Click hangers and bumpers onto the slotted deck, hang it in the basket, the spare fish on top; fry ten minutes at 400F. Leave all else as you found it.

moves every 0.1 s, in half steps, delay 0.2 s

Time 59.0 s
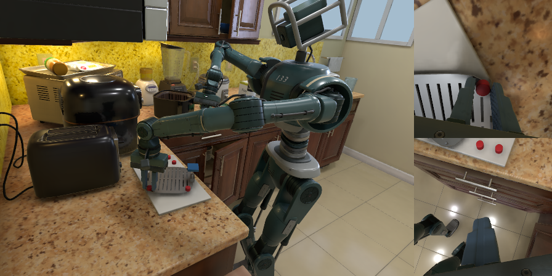C525 R502602511480590462411500546000e524531603 L463631423499600500402499518030e529550398

hold
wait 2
L500468500
L500436502
L504418513500498500500
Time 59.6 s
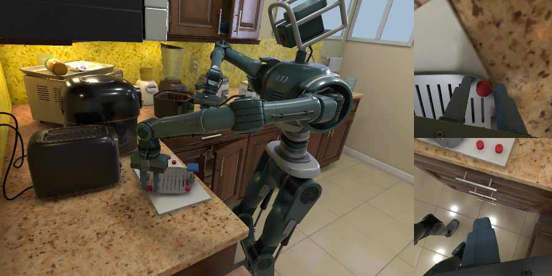C525 R502602511480590462411500546000e524531603 L463631423500600500402500518031e530549398

L510424531
L517446558
L525474581
L529492592500498498500e487480531
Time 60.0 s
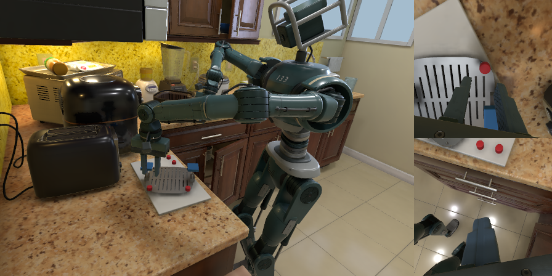C525 R502602511480590462411500546000e524531603 L464614428499600500401499517031e531540398

L528498595e483482540
L528500595
L529502594
L529504592
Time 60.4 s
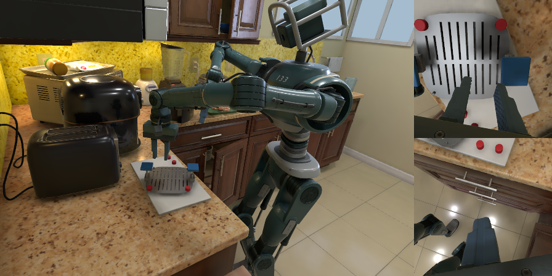C525 R502602511480590462411500546000e524531603 L471612448500600500401500516031e528537405

L527510591500498500500
L522532575
L516552554
L509558525502498500500
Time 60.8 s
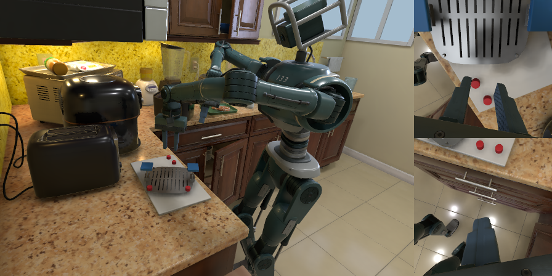C525 R502602511480590462411500546000e524531603 L477614467500600499401500516031e524537415

L501552508
L500532500
hold
hold
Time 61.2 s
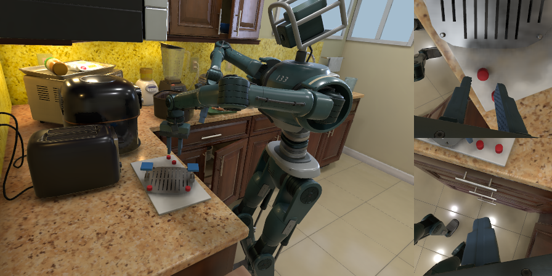C525 R502602511480590462411500546000e524531603 L478625472501600500401501515031e522543418

hold
L500518498
L499534496
L500540498
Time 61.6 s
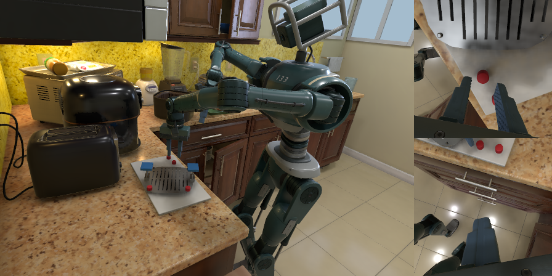C525 R502602511480590462411500546000e524531603 L478627472500600500401500515031e522544418

L500532500
L500518500
L500506500
hold
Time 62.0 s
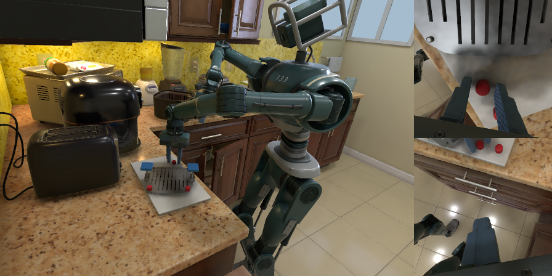C525 R502602511480590462411500546000e524531603 L478634472501600500401500515031e522548419

hold
L500500500500500500469
hold
hold
hold
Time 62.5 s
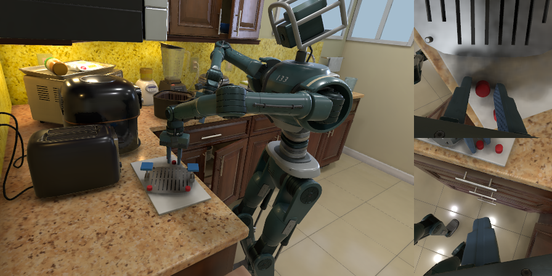C525 R502602511480590462411500546000e524531603 L478634472500600500401500515021e522548419

hold
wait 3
L500472500
L505448495e506462487
L528454475500498500500e514456463
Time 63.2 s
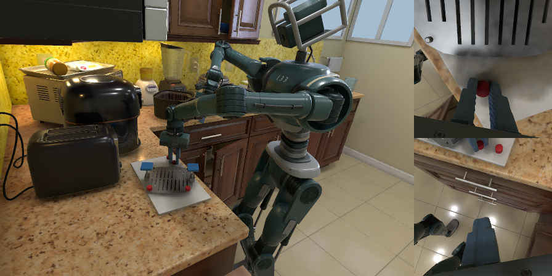C525 R502602511480590462411500546000e524531603 L478634472501600500401501515017e522547419

L551476454500496500500e522462441
L557492445
L554502449500498500500
L540514462
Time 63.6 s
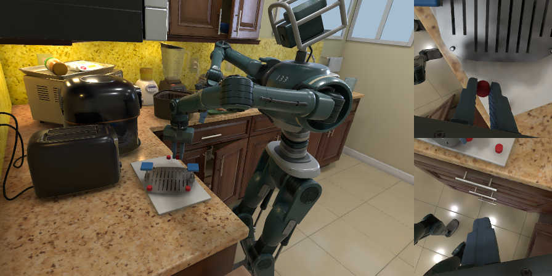C525 R502602511480590462411500546000e524531603 L485625465500600500401500513017e526539408

L526522477500498498500
L512516490500498498500
hold
hold
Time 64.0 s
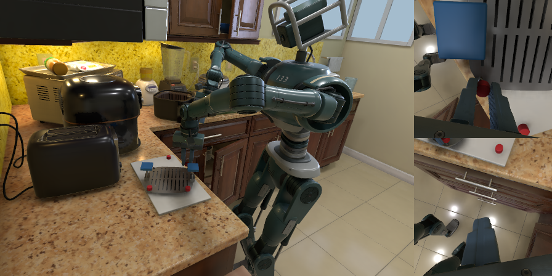C525 R502602511480590462411500546000e524531603 L493628458500600500401500512017e529539402

L500504500
L498508498
L498512498
L500512500
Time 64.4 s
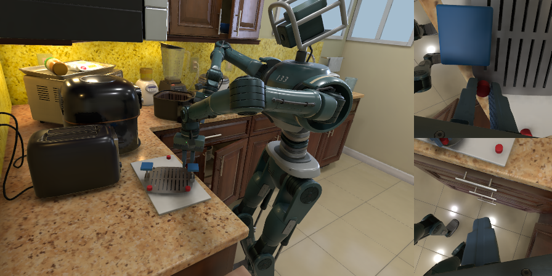C525 R502602511480590462411500546000e524531603 L493629458500600500401500512017e529539402

L502514500
L502516500
L502516500
L506524499
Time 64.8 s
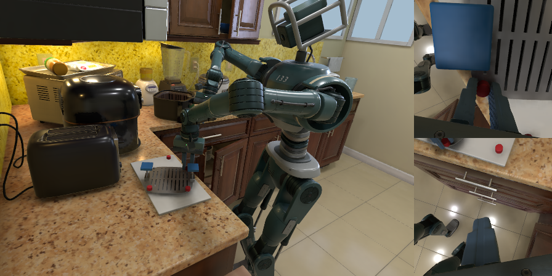C525 R502602511480590462411500546000e524531603 L493631458500600500401500512017e528540402

L508530499
L508534499
L509540496
L511546496499500496500
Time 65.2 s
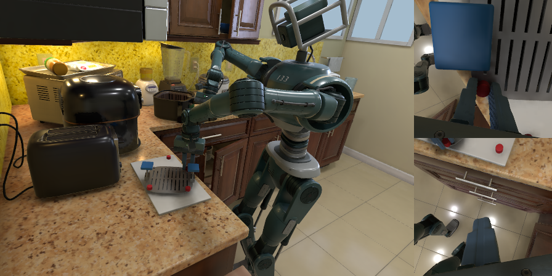C525 R502602511480590462411500546000e524531603 L493631458498600500401498511017e528540402

L511548496
hold
hold
L496504499500500500500
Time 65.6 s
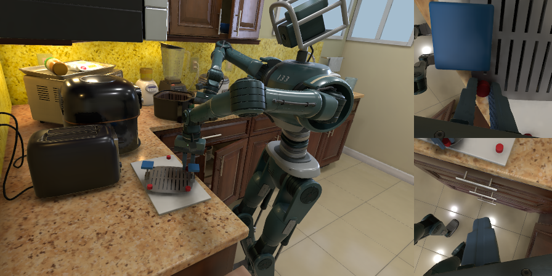C525 R502602511480590461411500546000e524531603 L493631458497600500401497511017e528540402

R494502499
hold
hold
hold
hold
